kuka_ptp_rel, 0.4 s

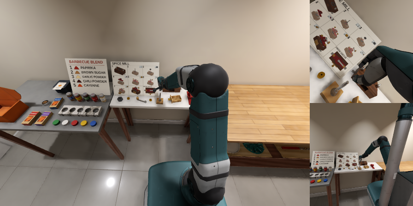R joints -11 28 107 -9 0, 685 136 171, 28 5 -96, 94 18 29, 16, tips 15 25 124, 15 68 125, 6 44 74. Torso joints 658. Base. Head 0 49. Camera 18 173 747, 66 0 -75, 0 -100 0

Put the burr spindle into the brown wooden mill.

PTP_REL {A1 0.45, A2 2.49, A3 -1.02, A4 -0.47, A5 0.17}
GRIP(16.2)
